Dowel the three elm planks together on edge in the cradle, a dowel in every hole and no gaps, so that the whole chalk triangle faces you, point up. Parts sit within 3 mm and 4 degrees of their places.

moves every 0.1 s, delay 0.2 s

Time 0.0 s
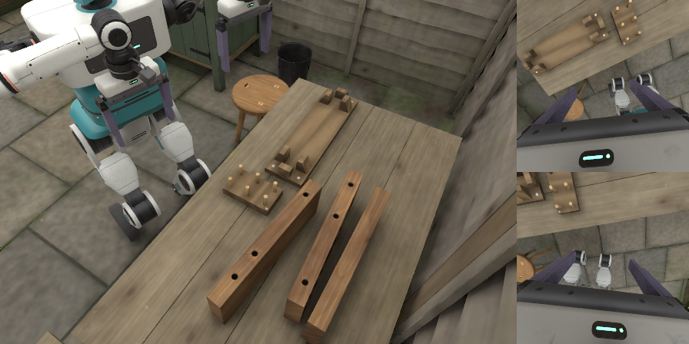C551 R437656407500600500424500435128e373601370 L498642461500600500424500435128e501579536

hold
R500498500 L500498500
R500493500e500493500 L500493500e500493500
R500486500e500485500 L500486500e500485500
R500480500e500480500 L500480500e500480500
R500476500e500478501 L500476500e499478500
R500474500e500477501 L500474500e499478500
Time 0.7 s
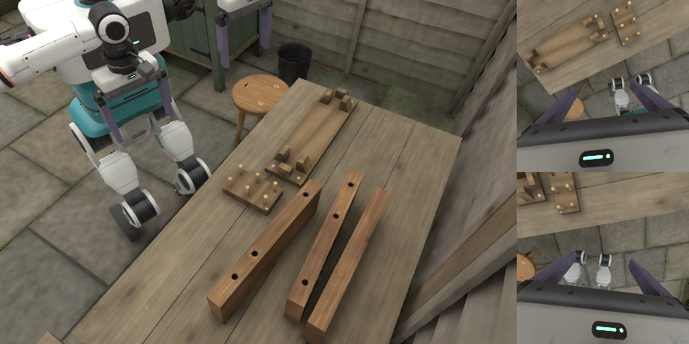C551 R437650407500600500424500435128e373595370 L498636461500600500424500435128e501574536

R500477500e500478500 L500477500e500479500
R500480500e501480500 L500480500e500479500
R500481500e501480500 L500481500e500479500
R500478500e500479500 L500478500e500479500
R500478500e500479500 L500478500e500479500
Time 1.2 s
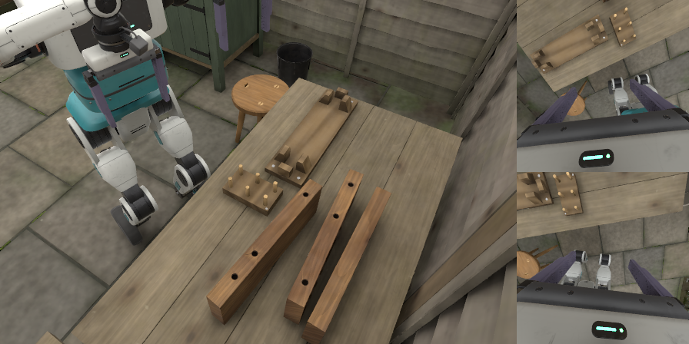C551 R437638407500600500424500435128e373583370 L498623461500600500424500435128e501562535

R500480500e500479500 L500480500e500479500
R500480500e500479500 L500480500e500479500
R500480500e500479500 L500480500e500479500
R500480500e500479500 L500480500e500479500
R500482500e500480499 L500482500e501480500
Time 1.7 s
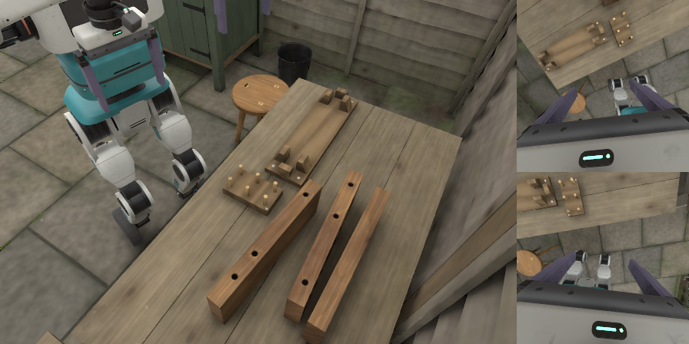C551 R437626407500600500424500435128e373572370 L498612461500600500424500435128e501551535

R500487500e500484499 L500487500e502483500
R500494500e500491499 L500494500e501491500
hold
hold
hold
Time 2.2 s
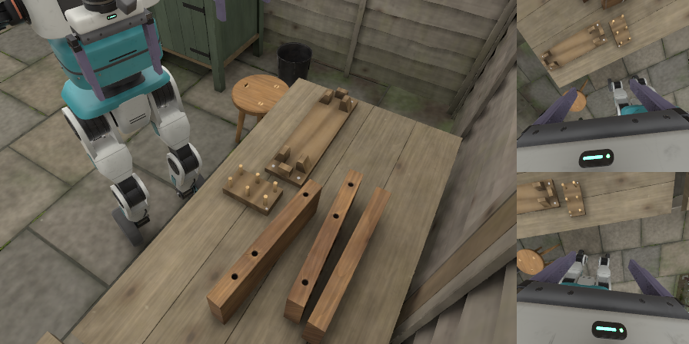C551 R437621407500600500424500435128e373565370 L498606461500600500424500435128e501544536

hold
hold
B500500495
B500500483
B500500469
R499500499 L499500499 B500500456
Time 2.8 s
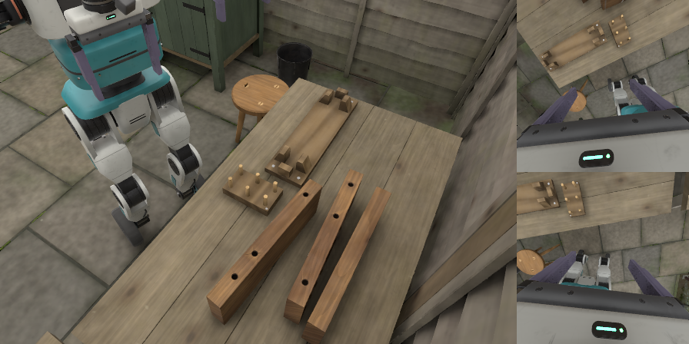C551 R436620406500600500423500436128e370565371 L498606459500600500423500436128e502544533

B500500445
L499500499 B500500436
R499500500 B500500430
L500499499 B500500427
B500500426
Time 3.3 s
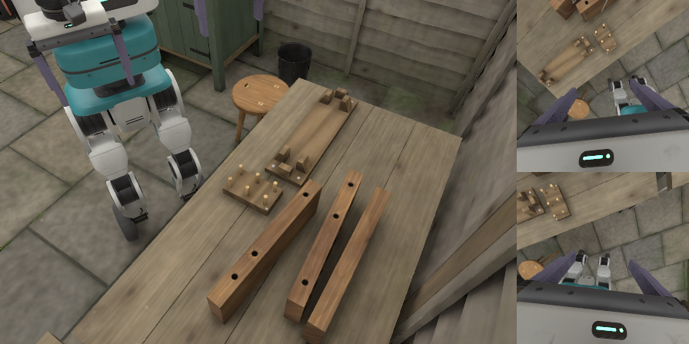C551 R417621398500600500411500454128e345565378 L489606436500600500411500454128e509544508

L500500500 B500500428
B500500434
B500500442
B500500452
B500500463
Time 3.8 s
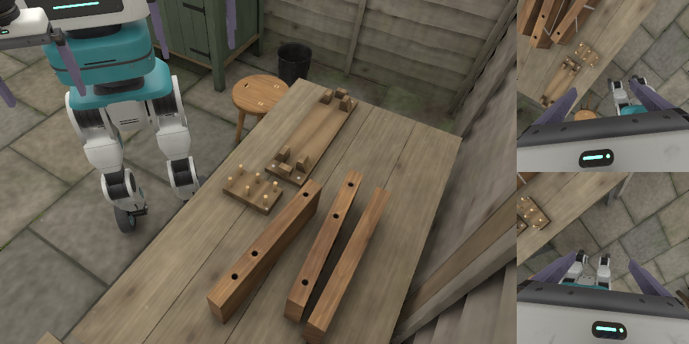C551 R393621395500600500402500479128e318565393 L472606413500600500402500478128e510544477

L501500501 B500500477
R501500500 B501500491
R502500500 B508500499
L501500500 B522500501
B537500500
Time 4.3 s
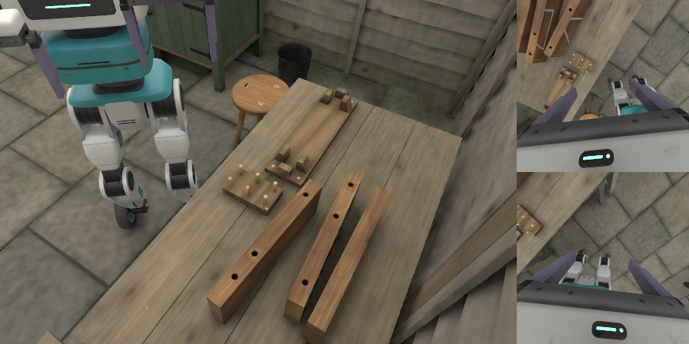C551 R386620395500600500401500486128e311565399 L466606407500600500401500486128e509544468

B549500500
B556500500
B557500500
B552500500
B543500500
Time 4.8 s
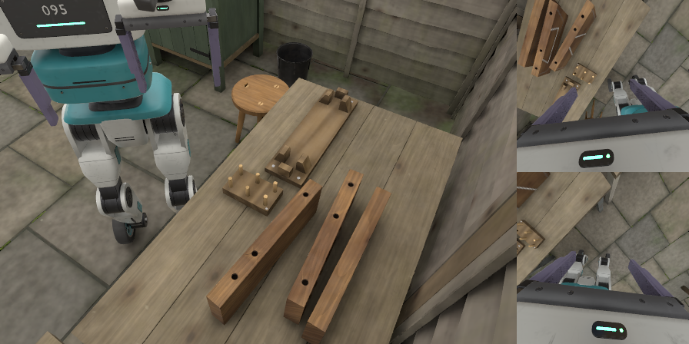C551 R390621368500600500401500486128e316565372 L470606381500600500401500486128e513544442

B530500500
B514500500
B504500504
B503500513
B507500524
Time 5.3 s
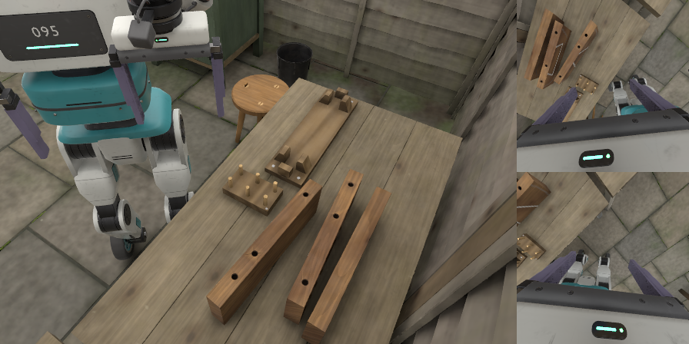C551 R392621354500600500401500486128e318565358 L473606367500600500401500485128e515544429

L502501498 B512500535
B516501546
R501500500 L501500501 B520501555
B523501562
B524501569
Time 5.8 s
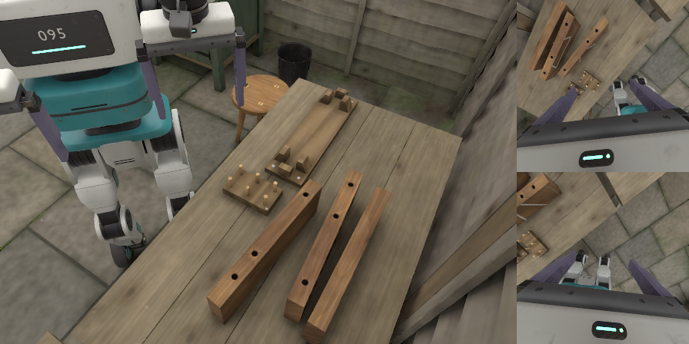C551 R407621348500600500404500472128e333565341 L485606372500600500404500471128e518544440

B525502574
B527502577
R501499501 B527502578
B527502577
L500500501 B526502575
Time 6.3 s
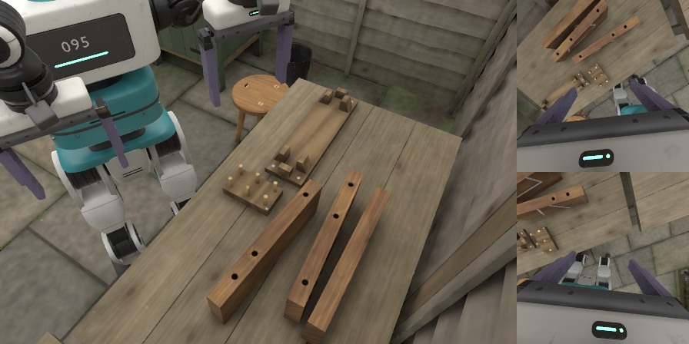C551 R435621342500600500414500449128e361565319 L504606384500600500414500449128e520544456

B525502571
B522501566
B520501559
R499500500 B517501550
L499499499 B514501540
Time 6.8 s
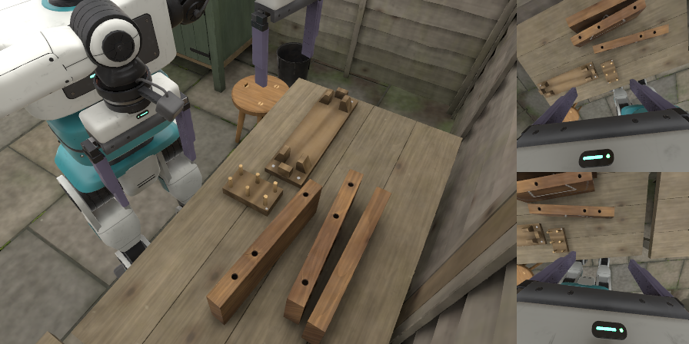C551 R468620343500600500433500426128e409565299 L522606404500600500433500426128e516544479

B510500530
B507500519
R499500499
R499500499 L500500499
hold
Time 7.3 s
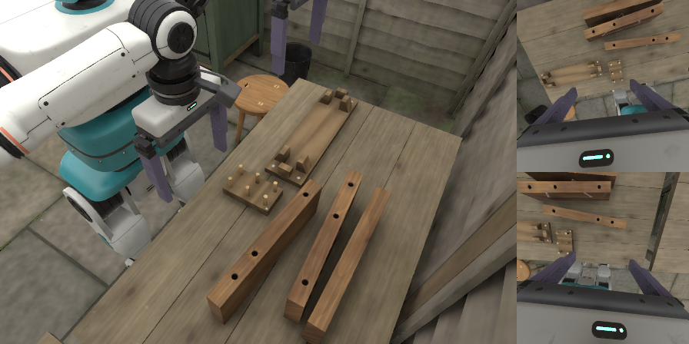C551 R479621346500600500440500420128e424565296 L527606412500600500440500420128e514544485

hold
hold
hold
R492500497 L500500500500500500460
R482500493 L500500500500500500460
R472500489 L499500500500500500460
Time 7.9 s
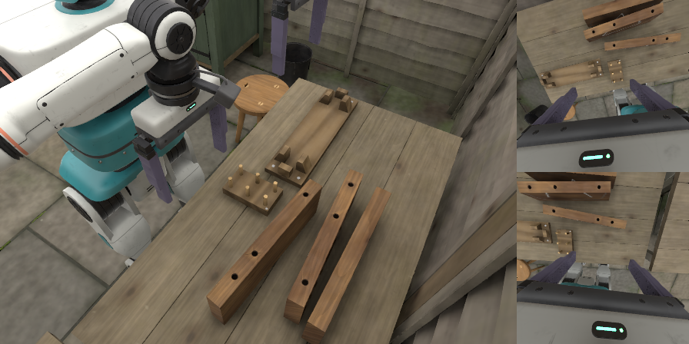C551 R478621345500600500440500420128e423565295 L527606411500600500440500420128e514544485

R466500487 L500500500500500500460
R463500487 L500500500500500500462
R465500488
R472500490
R481500493e480501496
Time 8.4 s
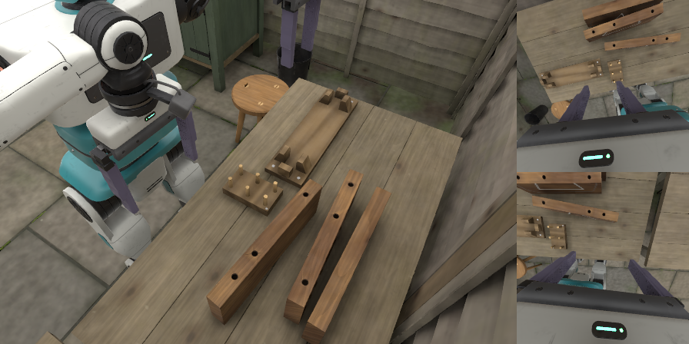C551 R462621339501600500440501420128e406568288 L527606411500600500440500420056e514544485

R490500496
hold
hold
hold
hold
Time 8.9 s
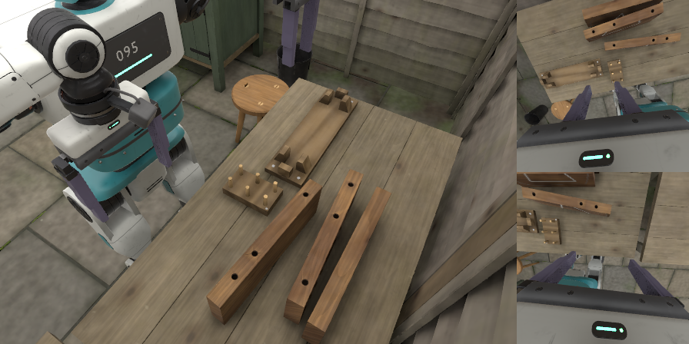C551 R455621337500600500440500420128e400569287 L527606411500600500440500420056e514544485

L501499501
L503498502498500500500
L506497504497499500500
L508496507496499501500e497505512
L510495508495499501500e496506516
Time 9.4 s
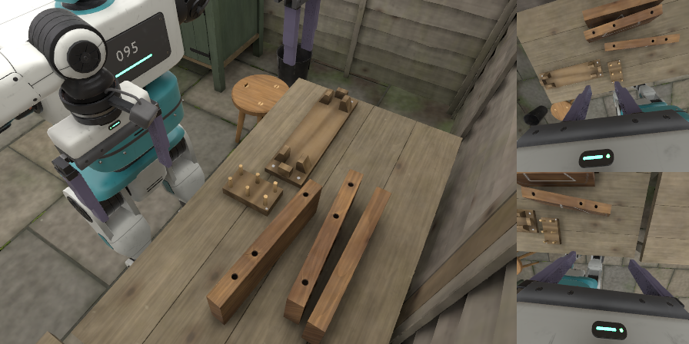C551 R455621337500600500440500420128e401569287 L528605412500600498441498420056e514545487

L511495510493499501500e497510519
L513495512492499501500e497514521
L514496513491499502500e496517523
L514496514490499502500e496519524
L515497515489500502500e497523525
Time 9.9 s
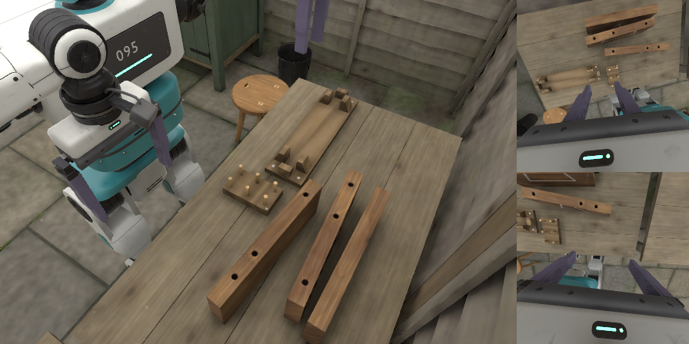C551 R455621337500600500440500420128e401569287 L534603417498599486442487420056e512550495

L515499515488501502500e497527524
L515501514487502502500e498532523
L514503512486503502500e499535521
L512506509485504502500e500540519
L511509505484505503500e502541514
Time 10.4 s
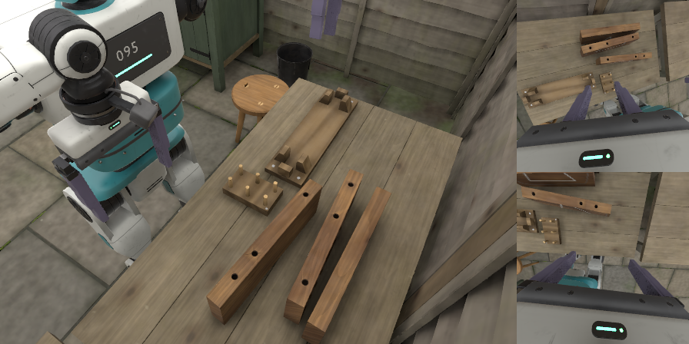C551 R455621337500600500440500420128e401569287 L543602425492592460441464428056e510568511

L510510500483506503500e504546510
L508512494483508502500e506549505
L505513488482510501500e508548498
L502513480481512500500e511549491
L498512472481514499500e514550483
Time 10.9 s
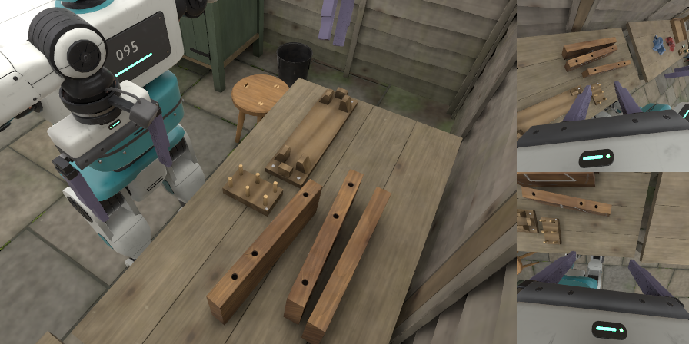C551 R455621337500600500440500420128e401569287 L547608424481573435435441452056e513594515

L494509464481516498500e518547474
L491506457481517498500e519542468
L487506450482518497500e521537460
L488514447487517497500e521529456
L490524447494514497500e520519456
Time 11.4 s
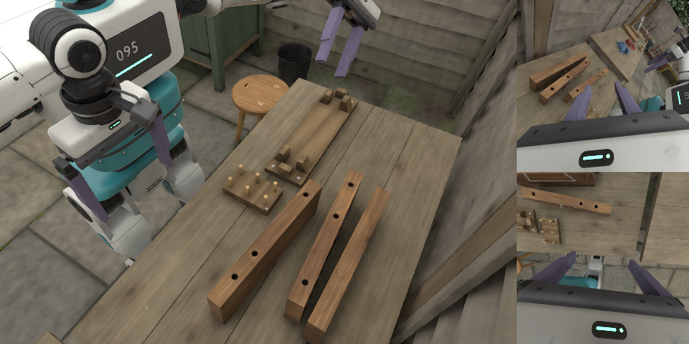C551 R455621337500600500440500420128e401569287 L543613403460548422426433497056e523618500

L489530448499512497500e518511457
L485531448501513495500e516506456
L481531449502513493500e516500455
L479530451504514491500e514495456
L478530455505514489500e512491456
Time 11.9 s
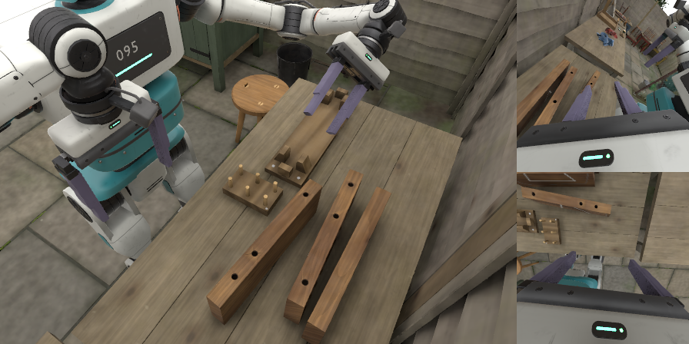C551 R455621337500600500440500420128e401569287 L535628374443549434423440521056e533624475

L480532461506513487500e509488459
L487536470508511486500e507485465
L494538479510508485500e506483469
L500537485511507485500e504482472
L504534489511507484500e503480473
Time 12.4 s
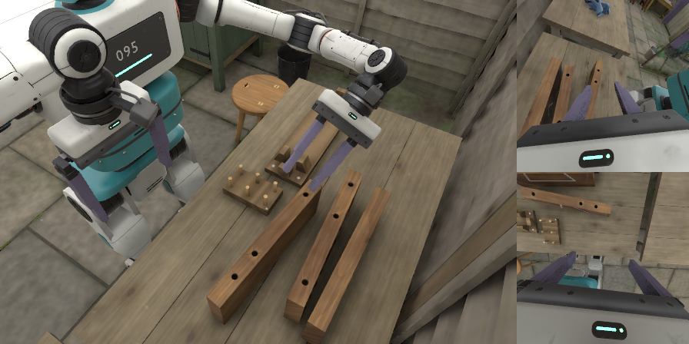C551 R455621337500600500440500420128e401569287 L526646355444570456417455534056e538617453

L509531492510507483500e501482476
L513528496510507483500e500481477
L516524498509507484500e499481479
L519519500509506484500e498482481
L520515502508505484500e498483484
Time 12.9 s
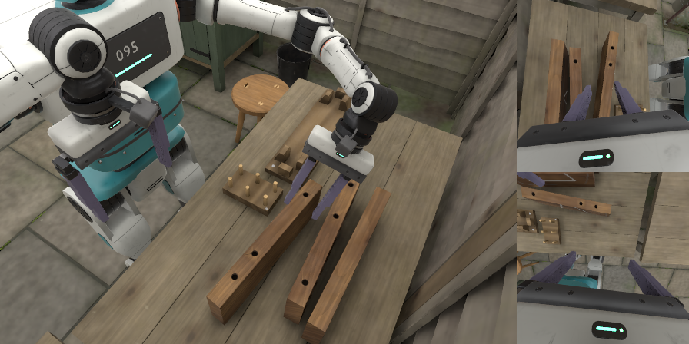C551 R455621337500600500440500420128e401569287 L531662351463590478412474539056e538607439

L521511503508505485500e497484485
L522508503507504487500e497485487
L521505503506503488500e498484488
L519502503505503489500e497486491
L516500503504503491500e498489492
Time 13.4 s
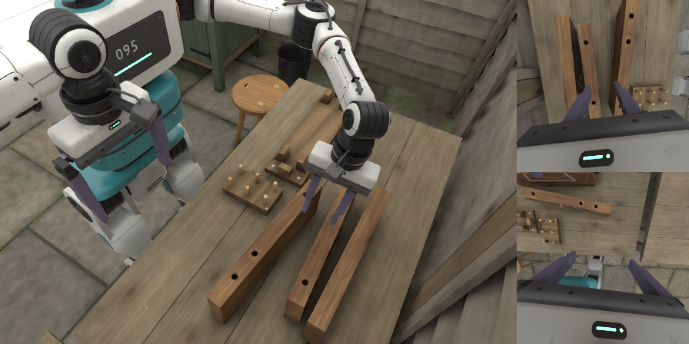C551 R455621337500600500440500420128e401569287 L543668353487599494411491544056e537598431

L514500503503502493500
L511501502503501495500
L507500501502501496500
L503499500
hold
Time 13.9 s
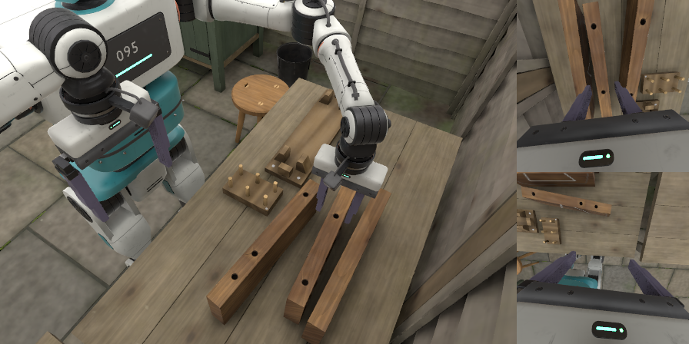C551 R455621337500600500440500420128e401569287 L550668354500600500412500547056e535594427

hold
hold
L500510500
L501521500
L501533500
L500539500e498517495
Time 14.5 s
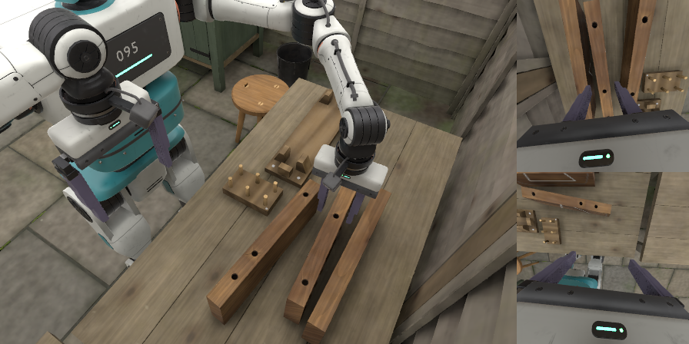C551 R455621337500600500440500420128e401569287 L550669354500600500412500547056e535595427

L500544500500501500500e496520495
L500544500e495521494
L500539501500500500500
L500532501
L500522499
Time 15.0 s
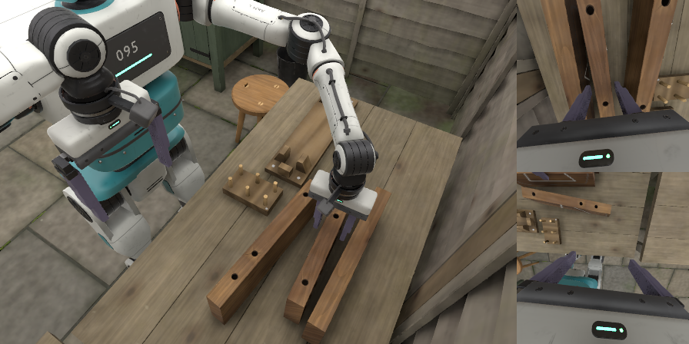C551 R455621337500600500440500420128e401569287 L550693354500600500412499548056e533607424

L500515500
L500508500
hold
hold
hold
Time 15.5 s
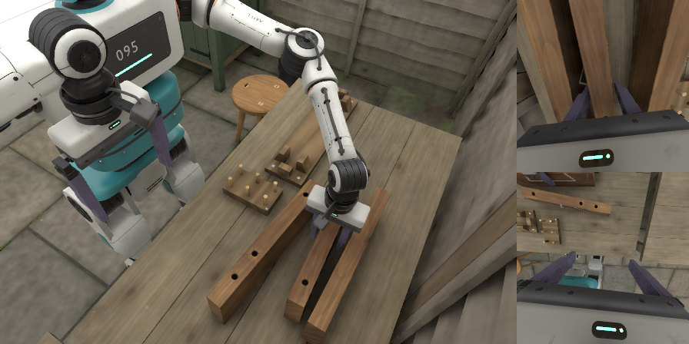C551 R455621337500600500440500420128e401569287 L550702354500600500412500548056e531612423

L500500500500500500460
L500500500500500500460
L500500500500500500460
hold
L500500500500500500460
L500500500500500500490
L500493500500500500490
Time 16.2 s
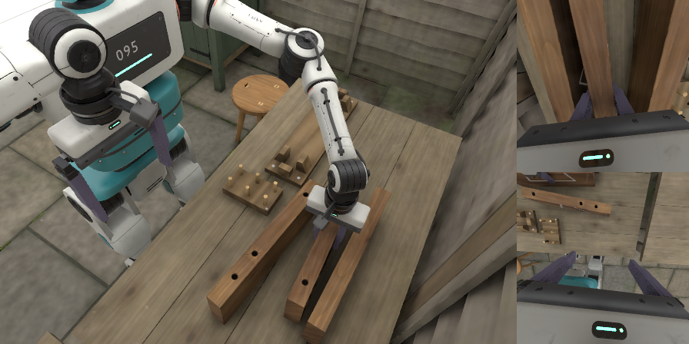C551 R455621337500600500440500420128e401569287 L550702354500600500412500548040e531612423

L500480500500500500490
L501462500
L501446500e509470509
L500439506500501500500e510467513
L500440513e510468519
L501446522e510474528
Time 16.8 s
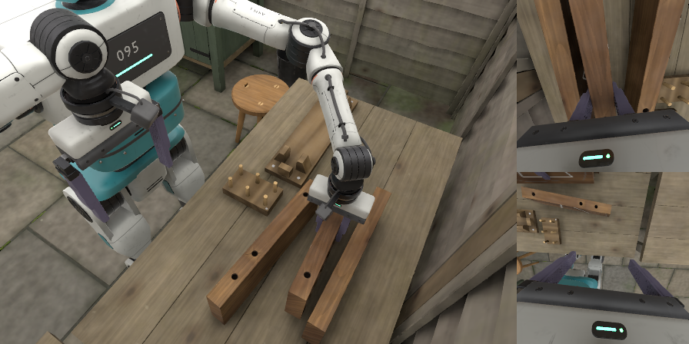C551 R455621337500600500440500420128e401569287 L550686355500600500412500548040e535601427

L502452531499500500500e510475537
L502462540e509480544
L502471547500501500500e507486547
L503479551e504491550
L503487554e500494553
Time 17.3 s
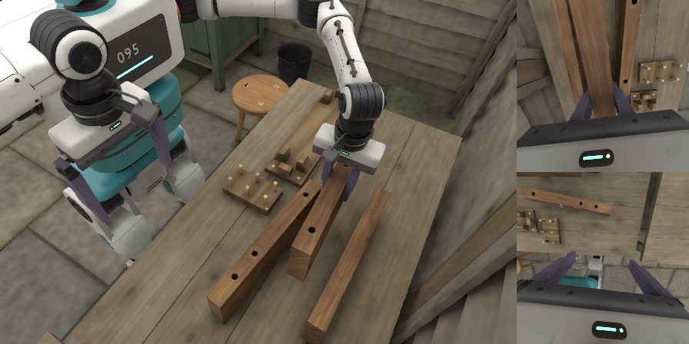C551 R455621337500600500440500420128e401569287 L551663371500600500413500549040e540590448

L502494555501500501500e497500551
L502498555501501501500e493502552
L503501555e489501551
L502505555e486505549
L503505554501500500500e483507547
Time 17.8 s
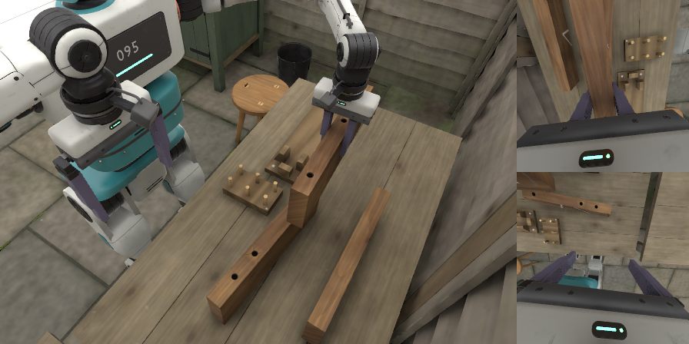C551 R455621337500600500440500420128e401569287 L553660400500600499414500551040e538590477

L503506554e480505544
L502507554e476505544
L502507554500500500500e473505542
L502508553
L502510552501500500500
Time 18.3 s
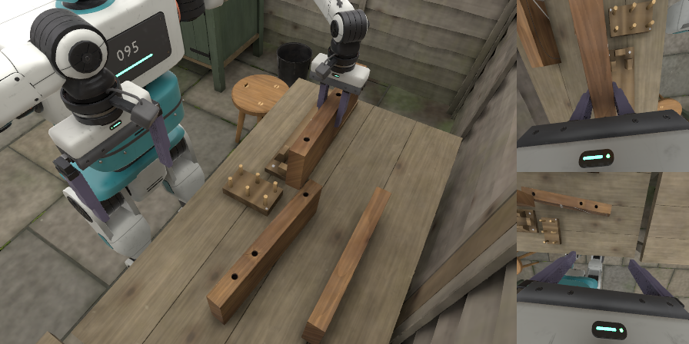C551 R455621337500600500440500420128e401569287 L555665430500600500414500552040e525594502

L502514552
L502518550501500500500
L502522542
L502525531
L501521517501500499500
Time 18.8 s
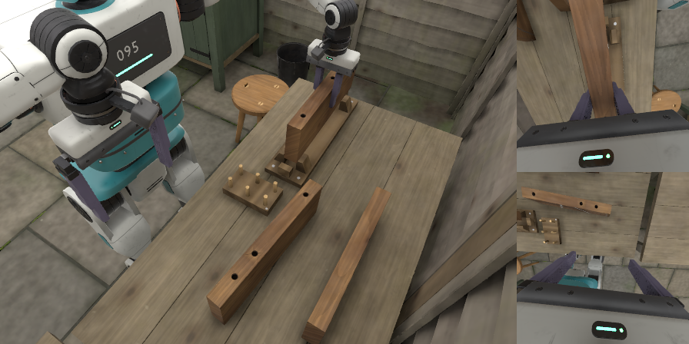C551 R455621337500600500440500420128e401569287 L556675457499600500415500553040e510596517

L500511506
L499501500500500500500
L499497499
hold
hold
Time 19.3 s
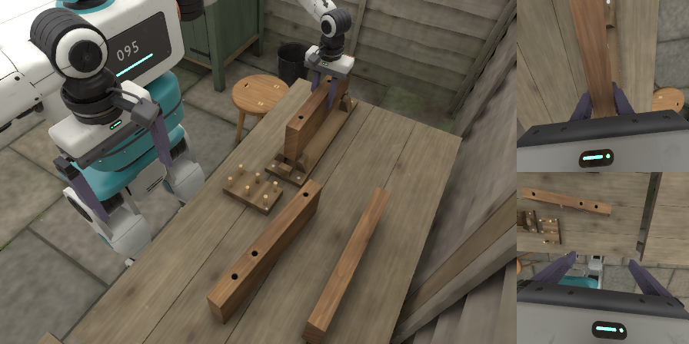C551 R455621337500600500440500420128e401569287 L556684464500600500415500553040e509596519

hold
hold
L499496499
L499495499
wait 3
L499498499499500500500
L498500499497500501500
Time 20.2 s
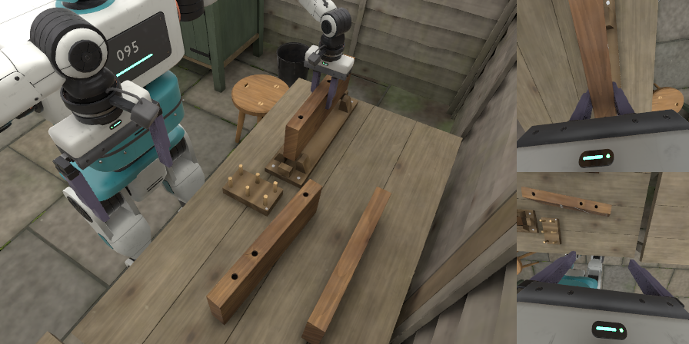C551 R455621337500600500440500420128e401569287 L556683464500600500415500553040e509596519

L499504500497500501500
L500507502498500501500
L500510501499500501500
L501510501499500501500
L502507503
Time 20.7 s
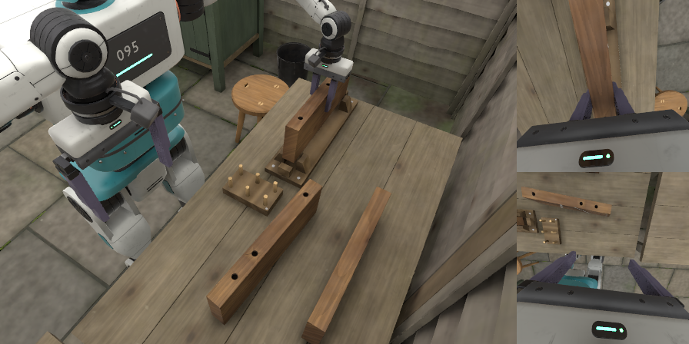C551 R455621337500600500440500420128e401569287 L556688464497600496415500553040e509596519

L502504504
L501504502501500499500
L500506500502500498500
L499508499503500498500
L498507498503500498500
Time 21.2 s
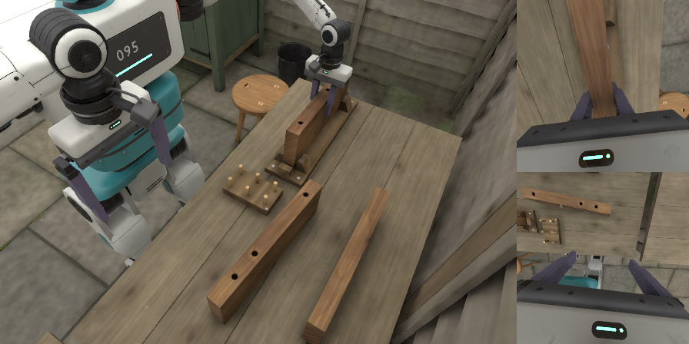C551 R455621337500600500440500420128e401569287 L557694465498600497415500553040e511597517

L498504498
L498501499501500500500
L499499499
hold
hold
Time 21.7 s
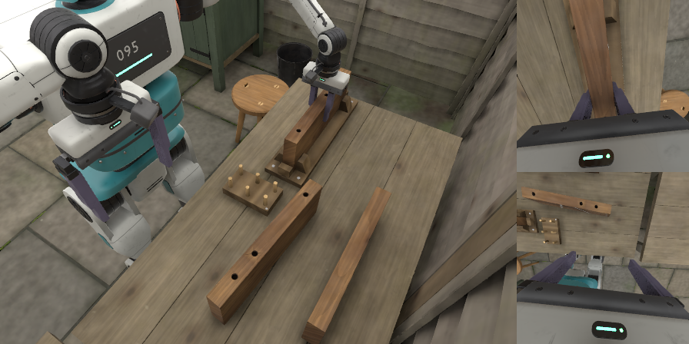C551 R455621337500600500440500420128e401569287 L556697464500600500415500553040e512597516

L499502500500500500516
hold
hold
hold
hold
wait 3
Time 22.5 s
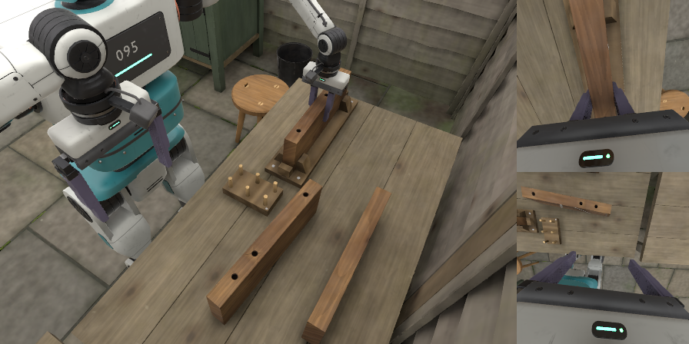C551 R455621337500600500440500420128e401569287 L556697464500600500415500553055e513597516

L499494500
L499482500
L500468500
L500458501
L500458501
